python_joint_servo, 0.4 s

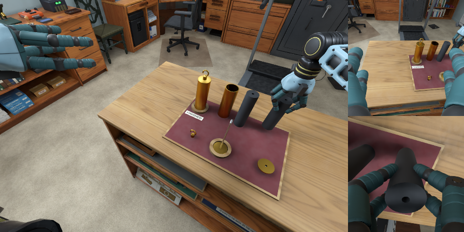R joints 89 32 -80 50 83 -96 114, 619 -293 155, -1 0 -100, -10 -99 0, 18, tips 19 -17 130, 19 17 130, -19 18 130, -19 -19 131. L joints -5 59 57 141 -84 73 -77, 405 284 421, 83 -47 -29, -47 -88 7, 112, tips 19 66 131, 19 -66 131, -19 -66 131, -19 66 131. Torso joints 704. Camera 135 14 562, 65 13 -75, 20 -98 0
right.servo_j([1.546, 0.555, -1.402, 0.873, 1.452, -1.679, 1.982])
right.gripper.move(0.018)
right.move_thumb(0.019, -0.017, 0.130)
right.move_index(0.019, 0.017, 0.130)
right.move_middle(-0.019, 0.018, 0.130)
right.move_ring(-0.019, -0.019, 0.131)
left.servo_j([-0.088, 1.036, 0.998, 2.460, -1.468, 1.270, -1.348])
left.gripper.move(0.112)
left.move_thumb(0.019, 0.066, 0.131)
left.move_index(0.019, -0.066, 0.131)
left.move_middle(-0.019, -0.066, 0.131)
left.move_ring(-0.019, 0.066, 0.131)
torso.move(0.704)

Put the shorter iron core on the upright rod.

right.servo_j([1.671, 0.598, -1.376, 1.139, 1.539, -1.832, 2.135])
right.gripper.move(0.003)
right.move_thumb(0.018, 0.003, 0.121)
right.move_index(0.019, -0.015, 0.112)
right.move_middle(-0.019, -0.015, 0.112)
right.move_ring(-0.019, 0.016, 0.112)
left.servo_j([-0.089, 1.029, 1.002, 2.462, -1.466, 1.275, -1.351])
